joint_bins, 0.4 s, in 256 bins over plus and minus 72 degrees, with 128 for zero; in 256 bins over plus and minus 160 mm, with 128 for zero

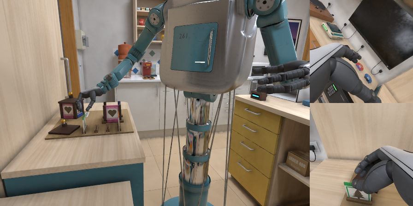R joints -26 51 -9 97 144 14 -35, 387 -416 120, 56 47 -69, 70 -71 9, 15, tips 16 32 124, 24 62 125, 7 62 125. L joints -23 14 40 121 94 -68 28, 328 306 326, 29 -95 -15, -94 -31 16, 96, tips 15 12 123, 21 -106 124, 4 -106 125. Torso joints 529. Base. Camera 834 395 375, -75 -62 -25, -64 77 1

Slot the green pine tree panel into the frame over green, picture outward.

139 116 125 111 119 117 126 42 128 128 128 128 128 128 128 128 128 128 128 128 128 128 128 128 255 128 128 128 128 128 128 128 128 128 128 128 128 128
